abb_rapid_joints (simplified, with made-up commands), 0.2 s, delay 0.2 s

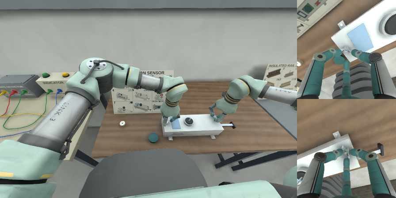R joints 103 76 -117 109 -118 89 -28, 403 -450 89, 0 0 -100, -83 -55 0, 22, tips 0 -19 147, 16 10 147, -16 10 147. L joints 97 -10 -105 88 -109 88 -25, 398 -146 109, 0 0 -100, -10 -99 0, 29, tips 0 23 146, 20 -11 146, -19 -11 146. Torso joints 412. Base. Head -6 46. Camera 106 -12 598, 69 -7 -72, -10 -100 0
T_ROB_R: MoveAbsJ [103.4,76.0,-117.4,108.6,-118.1,89.5,-27.7], v10, fine, tool0;
T_ROB_R: g_MoveTo 21.7;
T_ROB_R: Set_thumb [0.0,-18.8,146.9];
T_ROB_R: Set_index [16.4,9.5,146.7];
T_ROB_R: Set_middle [-16.2,9.6,146.8];
T_ROB_L: MoveAbsJ [96.5,-9.6,-104.9,88.4,-108.8,88.2,-25.4], v10, fine, tool0;
T_ROB_L: g_MoveTo 29.2;
T_ROB_L: Set_thumb [0.0,23.0,146.2];
T_ROB_L: Set_index [19.7,-11.0,146.4];
T_ROB_L: Set_middle [-19.4,-11.0,146.4];
Set_torso [412.1];
Set_base [0.0,0.0,0.0];
Set_head [-5.6,45.8];

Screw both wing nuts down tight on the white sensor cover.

T_ROB_R: MoveAbsJ [103.8,76.2,-117.0,108.7,-118.2,90.4,-28.2], v10, fine, tool0;
T_ROB_R: g_MoveTo 21.8;
T_ROB_R: Set_thumb [0.0,-18.9,146.9];
T_ROB_R: Set_index [16.1,9.3,146.6];
T_ROB_R: Set_middle [-16.1,9.6,146.8];
T_ROB_L: MoveAbsJ [93.0,-7.9,-99.9,89.9,-116.2,95.4,29.7], v100, fine, tool0;
T_ROB_L: g_MoveTo 29.7;
T_ROB_L: Set_thumb [0.0,23.1,146.2];
T_ROB_L: Set_index [19.9,-11.2,146.5];
T_ROB_L: Set_middle [-19.0,-11.4,145.8];
Set_torso [407.9];
